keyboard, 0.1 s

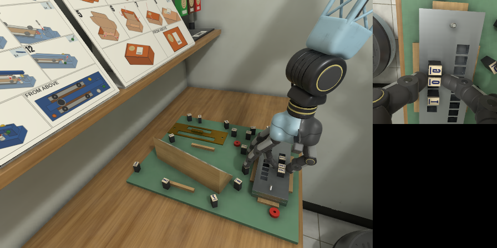R 244 441 412, -4 100 1, -91 -4 42, 18, tips 0 -22 175, 30 95 176, 0 19 178, -30 95 176. Camera 511, -4 56 83, 100 8 0

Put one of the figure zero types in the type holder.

> a3 r11 s1 i1 q2 index 0 8 -4 middle 0 2 0 ring 0 7 -4
